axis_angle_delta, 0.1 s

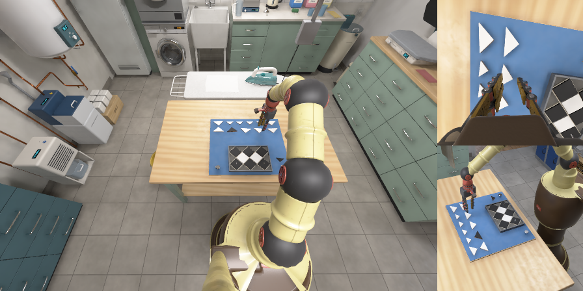R 709 -117 963, 0 0 -100, -98 -19 0, 35. Base. Camera 48 190 1809, 51 0 -86, 0 -100 0

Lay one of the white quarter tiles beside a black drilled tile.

position: 5.2 -0.5 -0.4; rotation: 0.00 -0.04 -1.00 10.0
base: 0.0 0.0 0.0
